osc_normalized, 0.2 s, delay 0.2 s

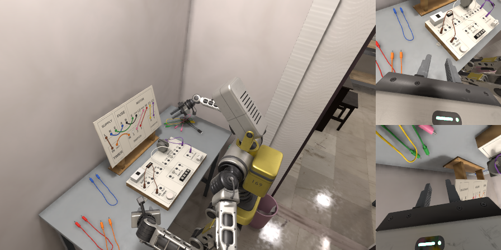R 614 -311 962, 54 59 -60, -74 67 0, 36. L 307 400 1019, 48 -57 -66, -76 -64 0, 36. Base. Camera -22 828 1960, 32 -71 -63, -86 -49 12

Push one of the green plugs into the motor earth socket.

[0.000, 0.000, 0.000, 0.000, 0.000, 0.000, 0.35, 0.000, 0.000, 0.000, 0.000, 0.000, 0.000, 0.35, 0.000, 0.000, 0.002]
